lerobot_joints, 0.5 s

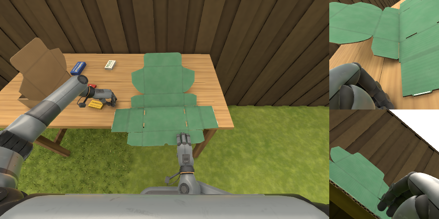R joints -5 36 -67 90 -99 -71 129, 389 -79 2, 84 0 -54, 54 2 84, 34, tips 17 21 123, 26 71 125, 6 72 125, -15 71 121. L joints 32 52 -33 70 98 -58 -64, 610 321 15, 3 -7 -100, -47 88 -8, 0, tips 15 -46 121, 24 -51 125, 6 -51 124, -13 -51 121. Torso joints 679. Base. Head 0 54. Camera 122 0 644, 58 0 -81, 0 -100 0
{"right_j1.pos": -5.1, "right_j2.pos": 35.8, "right_j3.pos": -67.2, "right_j4.pos": 89.7, "right_j5.pos": -99.5, "right_j6.pos": -71.1, "right_j7.pos": 128.7, "right_grip.pos": 35, "right_thumb_x.pos": 17.0, "right_thumb_y.pos": 21.3, "right_thumb_z.pos": 123.4, "right_index_x.pos": 25.7, "right_index_y.pos": 70.6, "right_index_z.pos": 124.7, "right_middle_x.pos": 5.6, "right_middle_y.pos": 72.3, "right_middle_z.pos": 124.5, "right_ring_x.pos": -14.7, "right_ring_y.pos": 70.6, "right_ring_z.pos": 121.1, "left_j1.pos": 31.6, "left_j2.pos": 51.9, "left_j3.pos": -33.3, "left_j4.pos": 69.7, "left_j5.pos": 98.1, "left_j6.pos": -58.5, "left_j7.pos": -63.7, "left_grip.pos": 0, "left_thumb_x.pos": 15.1, "left_thumb_y.pos": -45.6, "left_thumb_z.pos": 120.7, "left_index_x.pos": 23.9, "left_index_y.pos": -51.4, "left_index_z.pos": 124.6, "left_middle_x.pos": 5.6, "left_middle_y.pos": -51.5, "left_middle_z.pos": 124.4, "left_ring_x.pos": -13.0, "left_ring_y.pos": -51.5, "left_ring_z.pos": 121.3, "t1.pos": 678.7, "forward.pos": 0.0, "left.pos": 0.0, "turn_left.pos": 0.0, "pan.pos": 0.1, "tilt.pos": 54.3}

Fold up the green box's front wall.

{"right_j1.pos": -3.9, "right_j2.pos": 35.1, "right_j3.pos": -66.6, "right_j4.pos": 88.3, "right_j5.pos": -99.2, "right_j6.pos": -70.5, "right_j7.pos": 129.2, "right_grip.pos": 20, "right_thumb_x.pos": 17.0, "right_thumb_y.pos": 28.9, "right_thumb_z.pos": 122.5, "right_index_x.pos": 25.4, "right_index_y.pos": 63.8, "right_index_z.pos": 124.2, "right_middle_x.pos": 5.6, "right_middle_y.pos": 65.9, "right_middle_z.pos": 124.0, "right_ring_x.pos": -14.7, "right_ring_y.pos": 66.5, "right_ring_z.pos": 121.1, "left_j1.pos": 31.8, "left_j2.pos": 51.6, "left_j3.pos": -33.4, "left_j4.pos": 69.1, "left_j5.pos": 98.1, "left_j6.pos": -58.6, "left_j7.pos": -64.0, "left_grip.pos": 0, "left_thumb_x.pos": 15.1, "left_thumb_y.pos": -41.1, "left_thumb_z.pos": 121.1, "left_index_x.pos": 23.9, "left_index_y.pos": -51.4, "left_index_z.pos": 125.6, "left_middle_x.pos": 5.6, "left_middle_y.pos": -52.5, "left_middle_z.pos": 125.4, "left_ring_x.pos": -13.0, "left_ring_y.pos": -51.9, "left_ring_z.pos": 121.3, "t1.pos": 678.6, "forward.pos": 0.1, "left.pos": 0.0, "turn_left.pos": 0.0, "pan.pos": 0.0, "tilt.pos": 54.2}
